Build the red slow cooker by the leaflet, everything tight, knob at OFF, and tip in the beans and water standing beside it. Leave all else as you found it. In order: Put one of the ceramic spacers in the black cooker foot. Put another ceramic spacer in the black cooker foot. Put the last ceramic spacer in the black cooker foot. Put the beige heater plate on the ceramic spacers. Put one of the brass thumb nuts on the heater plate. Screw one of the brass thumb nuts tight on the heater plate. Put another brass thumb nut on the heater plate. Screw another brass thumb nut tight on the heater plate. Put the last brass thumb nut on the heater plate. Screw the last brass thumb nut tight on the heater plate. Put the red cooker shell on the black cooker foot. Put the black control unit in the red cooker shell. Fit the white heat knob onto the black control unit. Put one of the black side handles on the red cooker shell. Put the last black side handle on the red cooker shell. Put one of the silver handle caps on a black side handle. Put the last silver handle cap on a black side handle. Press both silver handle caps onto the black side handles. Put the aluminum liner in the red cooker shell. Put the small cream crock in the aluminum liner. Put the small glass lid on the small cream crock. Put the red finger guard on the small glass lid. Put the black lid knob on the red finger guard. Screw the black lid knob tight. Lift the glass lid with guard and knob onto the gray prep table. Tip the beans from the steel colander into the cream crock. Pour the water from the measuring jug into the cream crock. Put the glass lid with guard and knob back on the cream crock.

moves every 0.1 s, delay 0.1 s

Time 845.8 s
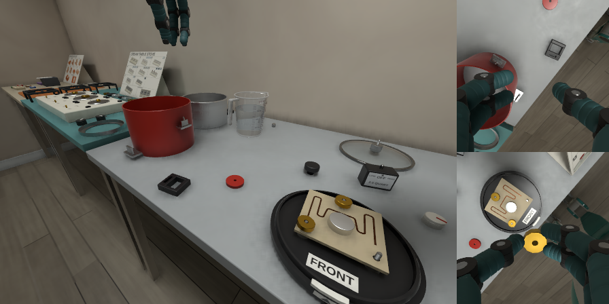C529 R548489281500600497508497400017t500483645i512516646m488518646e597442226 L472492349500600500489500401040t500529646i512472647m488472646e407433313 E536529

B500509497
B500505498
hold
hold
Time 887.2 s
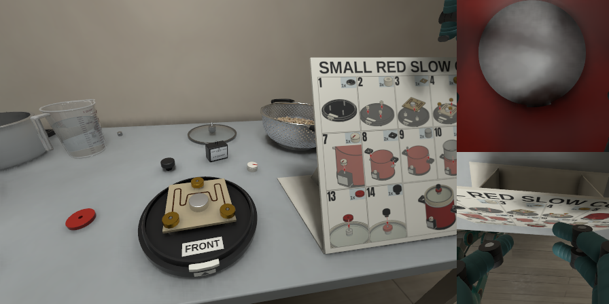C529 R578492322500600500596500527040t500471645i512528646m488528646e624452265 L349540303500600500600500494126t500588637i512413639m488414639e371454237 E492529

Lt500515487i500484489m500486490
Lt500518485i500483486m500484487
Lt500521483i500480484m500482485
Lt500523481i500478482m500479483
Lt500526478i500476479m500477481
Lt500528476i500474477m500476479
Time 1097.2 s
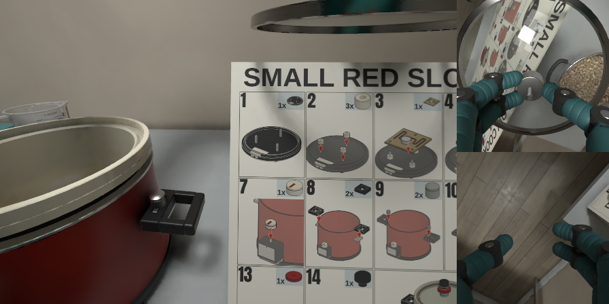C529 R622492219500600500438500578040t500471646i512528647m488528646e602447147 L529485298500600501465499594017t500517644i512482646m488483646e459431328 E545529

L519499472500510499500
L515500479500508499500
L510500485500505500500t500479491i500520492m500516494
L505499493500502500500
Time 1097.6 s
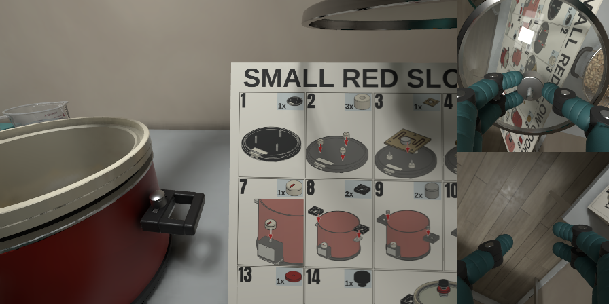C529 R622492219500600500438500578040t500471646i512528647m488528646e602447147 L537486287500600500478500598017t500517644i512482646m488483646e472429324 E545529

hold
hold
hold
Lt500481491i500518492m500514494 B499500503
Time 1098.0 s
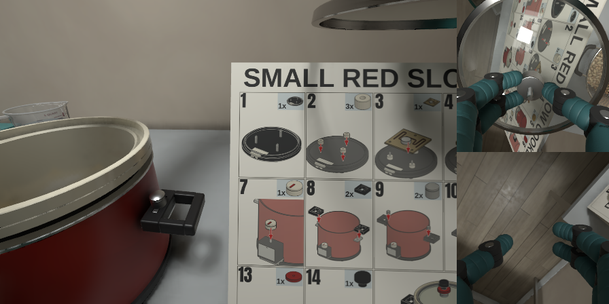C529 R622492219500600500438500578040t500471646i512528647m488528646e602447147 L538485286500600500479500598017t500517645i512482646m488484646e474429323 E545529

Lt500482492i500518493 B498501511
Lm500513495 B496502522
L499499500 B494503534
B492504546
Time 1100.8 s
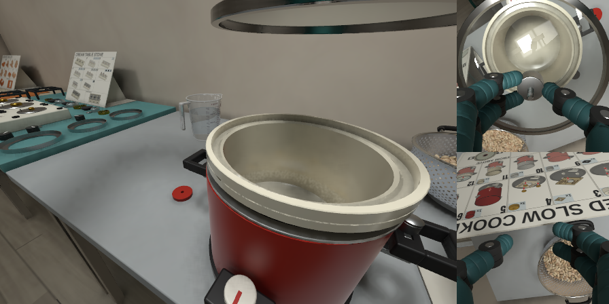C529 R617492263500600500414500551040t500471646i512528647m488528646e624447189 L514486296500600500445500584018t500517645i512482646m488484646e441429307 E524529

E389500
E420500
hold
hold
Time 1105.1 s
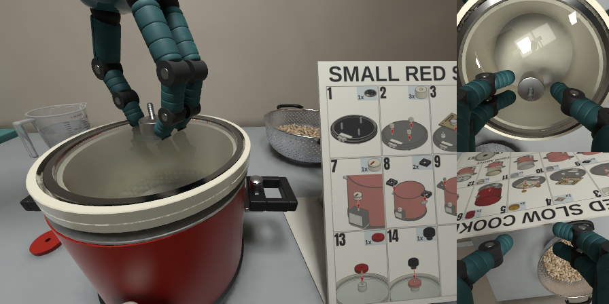C529 R585492315500600500400500504040t500471646i512528647m488528646e626447253 L479514294501600499412502548037t500528645i512473647m488474646e407443275 E496529

Li500499500
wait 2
L500493500
L500485500
L500478500
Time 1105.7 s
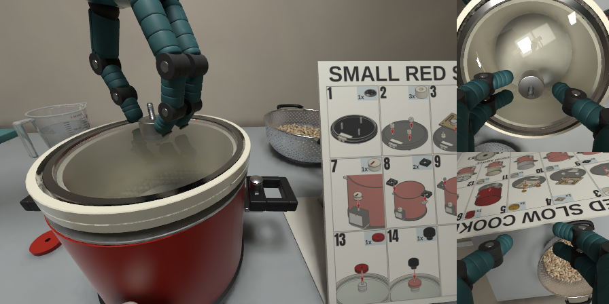C529 R585492315500600500400500504040t500471646i512528647m488528646e626447253 L479511294501600499412502548039t500529645i512472647m488472647e407442274 E496529

L500475500
L500478500
L500485500
L500492500
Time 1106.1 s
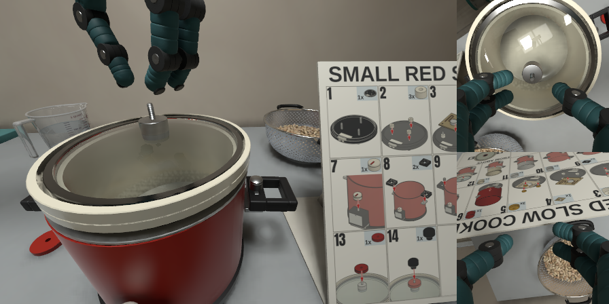C529 R585492315500600500400500504040t500471646i512528647m488528646e626447253 L479502294502600499412502548039t500529645i512472647m488472647e407438273 E496529

hold
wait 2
Lt500503501i500498501m500498501
Lt500514504i500487503m500487503
Lt500528504i500470503m500475503
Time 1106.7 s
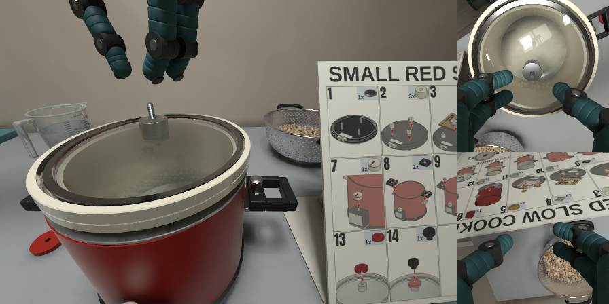C529 R585492315500600500400500504040t500471646i512528647m488528646e626447253 L479501294502600499412502548042t500530646i512471647m488471647e407437273 E496529

Lt500539500i500465501m500462500
Li500467497m500466497
Lt500518497i500480496
Lt500510497
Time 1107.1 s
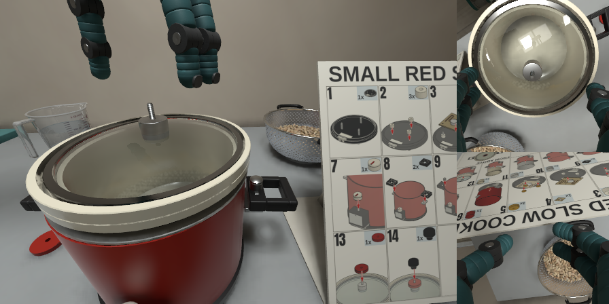C529 R585492315500600500400500504040t500471646i512528647m488528646e626447253 L479501294502600499412502548124t500571647i512430648m488429648e407437273 E496529

hold
Lt500502498
L499494501
L499484501
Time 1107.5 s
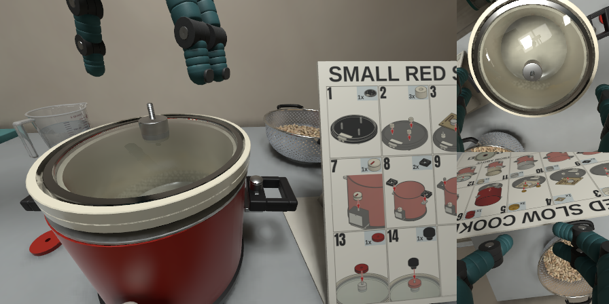C529 R585492315500600500400500504040t500471646i512528647m488528646e626447253 L479500294502600499412502548126t500575645i512427647m488426647e407437273 E496529

L491482501500506500500t500492500i500508500m500508500
L478490501500515500500t500487501i500512500m500512500
L465504501500525499500t500487500i500511499e471506485
L454518502500532499500t500491500i500510499m500509499
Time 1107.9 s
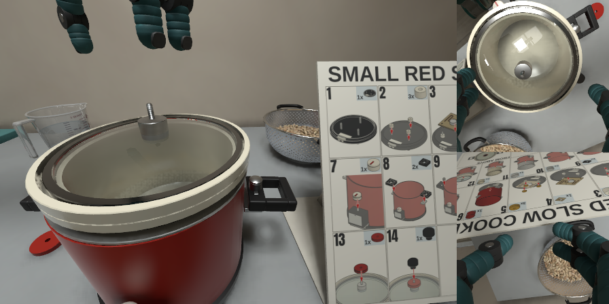C529 R585492315500600500400500504040t500471646i512528647m488528646e626447253 L470496295502600499424502565108t500563646i512438647m488437647e400437268 E496529

L449527502501536500500t500494500i500511500m500510500
L447531502501538500500t500495500i500512500m500510499
L451535502501538500500t500495500i500513500m500511500
L456542502501538500500t500494499i500512495m500511498
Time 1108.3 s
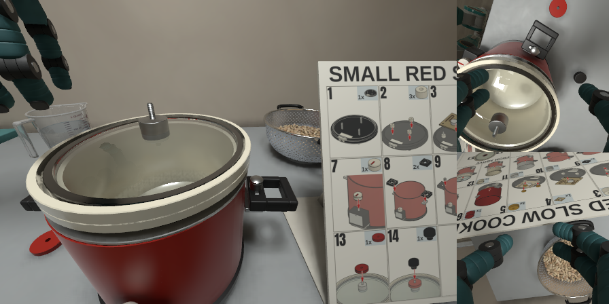C529 R585492315500600500400500504040t500471646i512528647m488528646e626447253 L448510296501600499468501595088t500556646i512451646m488449647e384446258 E496529

L462547502501538500500t500493500i500512490m500512493
L465551502501539500500t500492500i500513485m500512488e483520484
L470554502501539500500t500491497i500504493m500511486e488520489
L477556502501538500500t500491493i500504493m500504493e492522494
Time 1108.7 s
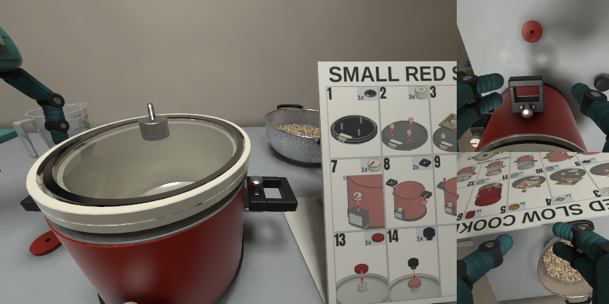C529 R585492315500600500400500504040t500471646i512528647m488528646e627447253 L434528296501600499517501598066t500548646i512467635m488464638e377453253 E496529

L482556501501536500500t500491490i500502497m500503495e495524498
L486550501501533499500t500492491e498522500
L490541500501525500500t500496494e500518502
L495529500501514500500t500497496
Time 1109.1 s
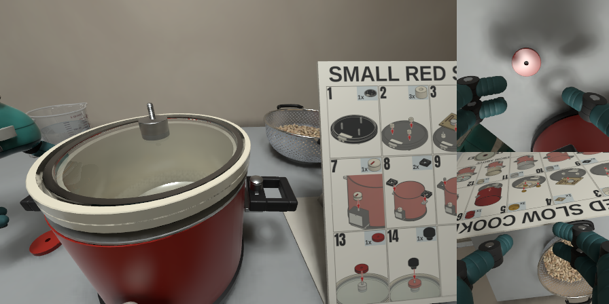C529 R585492315500600500400500504040t500471646i512528647m488528646e626447253 L427551296501600499563500578050t500536635i512469631m488468631e375463251 E496529

L499517500t500498495
L499508500500501500500t500498500i500501500m500501500
Lt500496501i500504499m500504499
L500500500t500499499i500499500m500500501
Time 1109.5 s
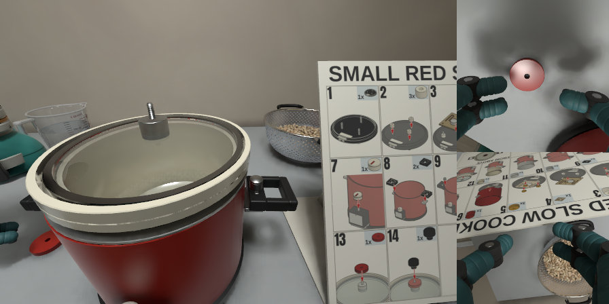C529 R585492315500600500400500504040t500471646i512528647m488528646e626447253 L426557297500600500569500572047t500534631i512469631m488469630e375467252 E496529

Li500499500m500499500
L499503500
L497510499
L496516499501500501500
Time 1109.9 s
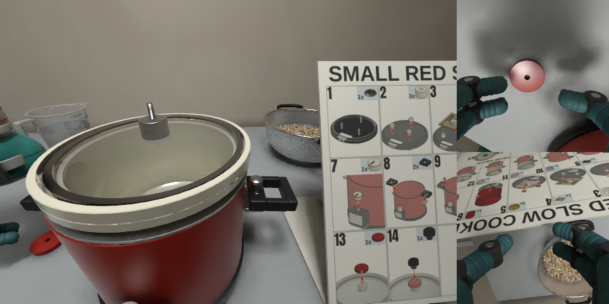C529 R585492315500600500400500504040t500471646i512528647m488528646e626447253 L425558297500600500569500572046t500533630i512469630m488469631e375467252 E496529

L497519500
L499518500
L499516499
L499511500
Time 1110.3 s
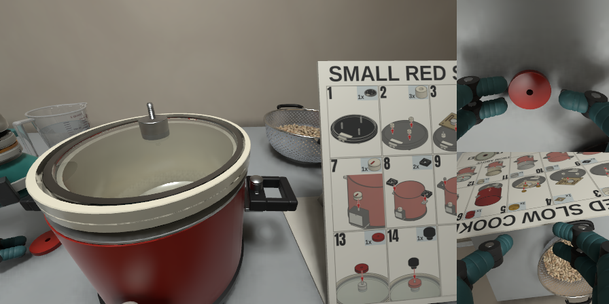C529 R585492315500600500400500504040t500471646i512528647m488528646e626447253 L424566296500600500569500572047t500533630i512469630m488469630e376471253 E496529

L500506500
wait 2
Li500499500
Lt500497499i500504500m500504500
Lt500489500i500512500m500512500
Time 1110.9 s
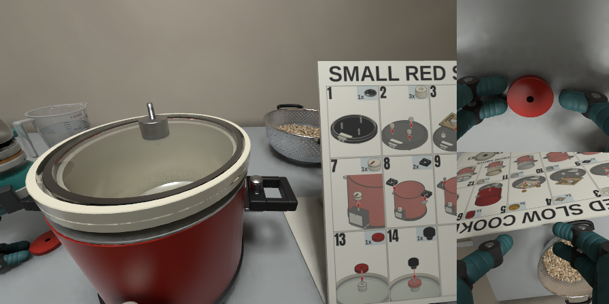C529 R585492315500600500400500504040t500471646i512528647m488528646e626447253 L424568296499600500569500572047t500533630i512469630m488469630e376473253 E496529

hold
Lt500491500i500512500m500512500
Lt500500498i500499499m500500499
Lt500500498
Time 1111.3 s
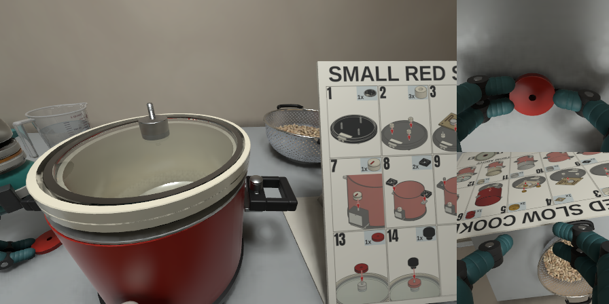C529 R585492315500600500400500504040t500471646i512528647m488528646e626447253 L424568296499600501569500572035t500528631i512476632m488475632e376473253 E496529

hold
hold
Lt500497500i500502500m500502500
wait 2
L500492500
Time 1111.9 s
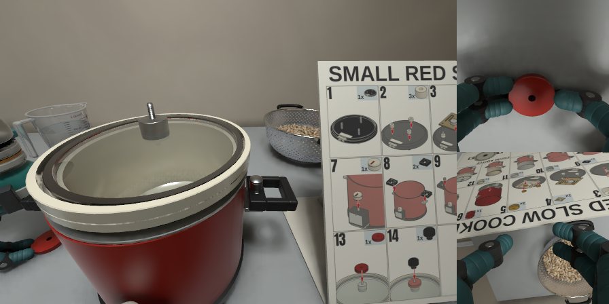C529 R585492315500600500400500504040t500471646i512528647m488528646e626447253 L424568296500600501569500572037t500528630i512474631m488474631e376473253 E496529

L500483500
L501473501
L501466500500501500500
L504459499500504500500
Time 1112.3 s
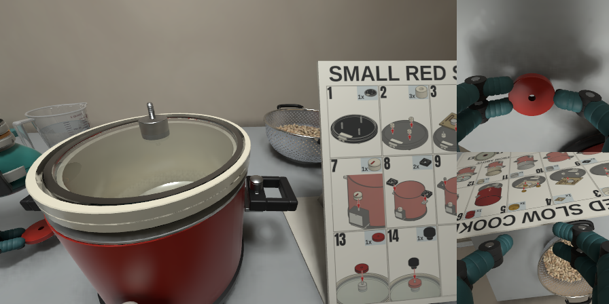C529 R585492315500600500400500504040t500471646i512528647m488528646e626447253 L425558296500600501570500572037t500528630i512475631m488474631e374467251 E496529

L506455499499507500500e498475495
L507453499499508500500e499475496
L508453499499508500500e500477497
L512455498499508500500e502480499
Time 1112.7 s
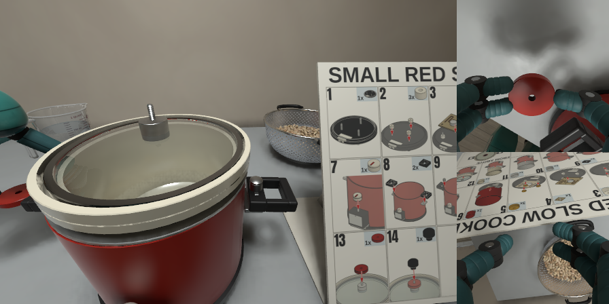C529 R585492315500600500400500504040t500471646i512528647m488528646e626447253 L427541296500600501576500565037t500528630i512475631m488474631e374459250 E496529

L517454498500508500500
L521457497500508500500
L524460497499508500500
L527465497499508500500
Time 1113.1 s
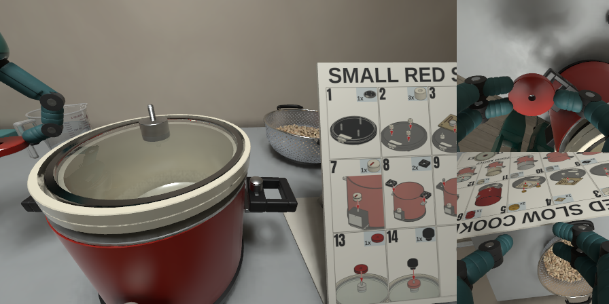C529 R585493315500600500400500504040t500471646i512528647m488528646e626447253 L436520295500600500584500554037t500528630i512475631m488474631e377450251 E496529

L529470496500508500500
L535476496500508500500
L540479495500508500500
L544482495500508500500e529488526
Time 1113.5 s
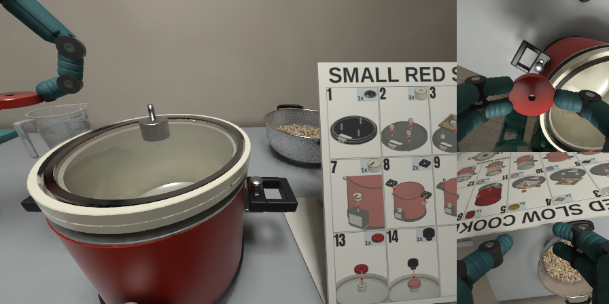C529 R585492315500600500400500504040t500471646i512528647m488528646e626447253 L449509293500600501589500545037t500528630i512475631m488474631e382447257 E496529

L545483495500507500500
L544486495499507500500
L542488495500508500500
L538493495500507500500
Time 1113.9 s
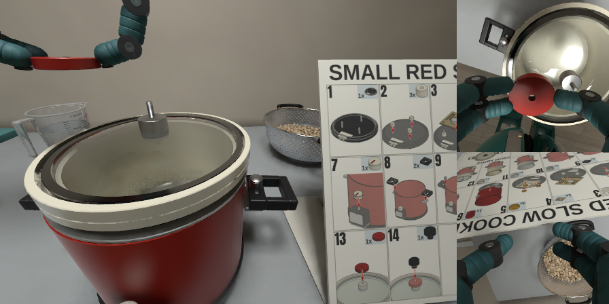C529 R585492315500600500400500504040t500471646i512528647m488528646e626447253 L468502291500600500594500535037t500528630i512475631m488474631e395442268 E496529

L531496497500505500500
L521502498500503500500
L511508499500502499500
hold
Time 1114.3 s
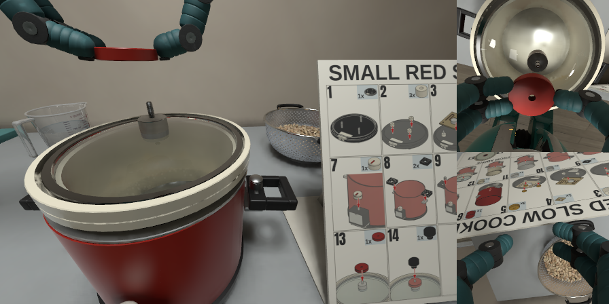C529 R585492315500600500400500504040t500471646i512528647m488528646e626447253 L480501290499600500596500528037t500528630i512475631m488474631e407441274 E496529

L500503500
hold
hold
L500506504
L499512509
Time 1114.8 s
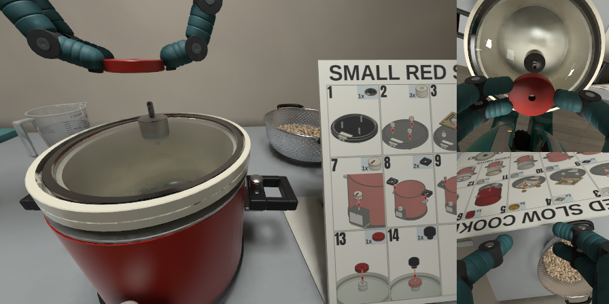C529 R585492315500600500400500504040t500471646i512528647m488528646e626447253 L480503290500600500596500528037t500528630i512475631m488474631e407443275 E496529

L498514511
L498513510
L499510506
L500507502
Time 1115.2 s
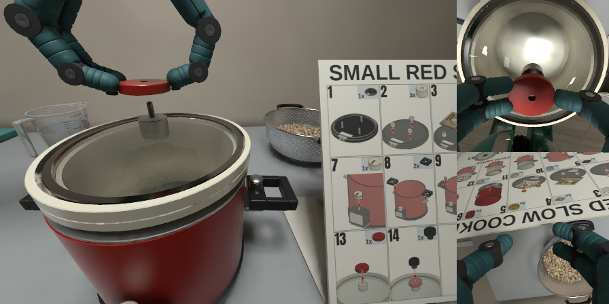C529 R585492315500600500400500504040t500471646i512528647m488528646e627447253 L479508294500600500596500528037t500528630i512475631m488474631e407446276 E496529

L500507500
L500508500
L500509500
L500508500
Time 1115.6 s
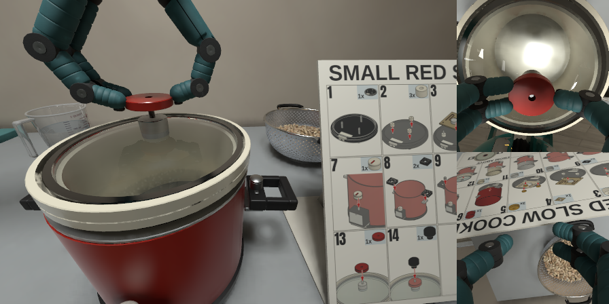C529 R585492315500600500400500504040t500471646i512528647m488528646e627447253 L479512294500600500596500528037t500528630i512475631m488474631e407448277 E496529

L500506500
Le501497499
hold
hold
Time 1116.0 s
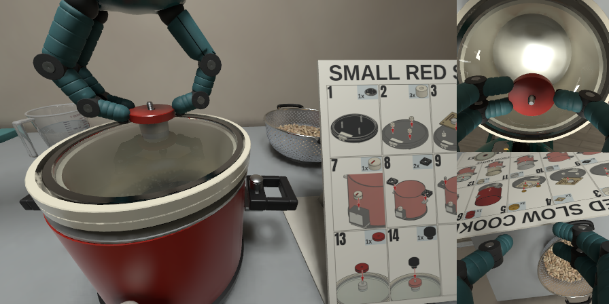C529 R585492315500600500400500504040t500471646i512528647m488528646e627447253 L479514294500600500596500528037t500528630i512475631m488474631e407449277 E496529

Lt500498499
Lt500499500i500501500m500501500
Lt500501500i500499500m500499500
Lt500502500i500498500m500498500
Lt500504500i500496500m500496500
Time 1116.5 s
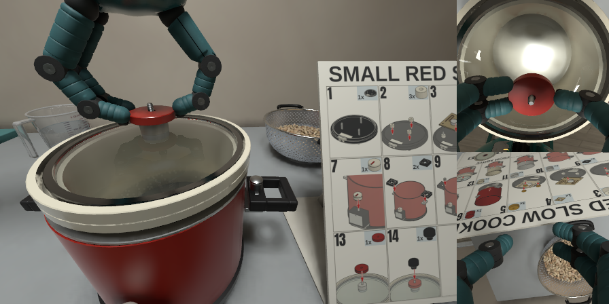C529 R585492315500600500400500504040t500471646i512528647m488528646e626447253 L479514294500600500596500528038t500529630i512474631m488473631e407448276 E496529

Lt500505500i500495500m500495500
Lt500503500i500495500
hold
hold
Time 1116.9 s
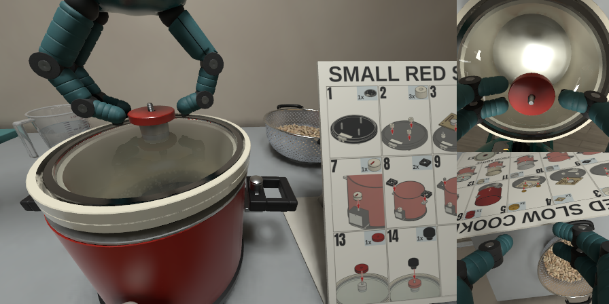C529 R585492315500600500400500504040t500471646i512528647m488528646e626447253 L479514294500600500596500528047t500533630i512469631m488469631e407448276 E496529

hold
L500494500
L500487500
L500480500
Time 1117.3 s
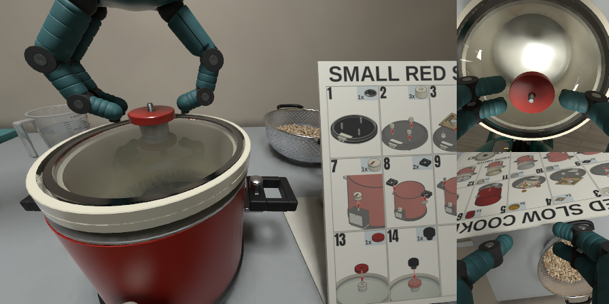C529 R585492315500600500400500504040t500471646i512528647m488528646e626447253 L479511294500600500596500528048t500533630i512468631m488468631e407447276 E496529

L500478500
L500481500
L500487500
L500493500
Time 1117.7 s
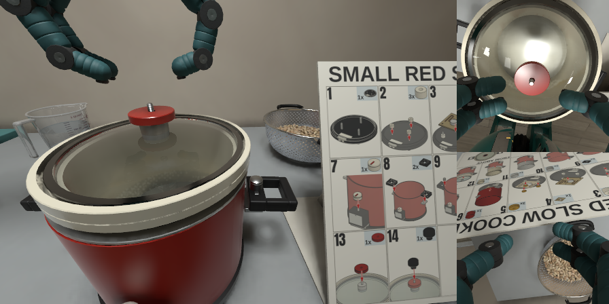C529 R585492315500600500400500504040t500471646i512528647m488528646e626447253 L479504294500600500596500528048t500533630i512468631m488468631e407444275 E496529

hold
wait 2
Lt500502502i500499502m500498502
Lt500510509i500490509m500489509
Lt500524515i500475515m500474515
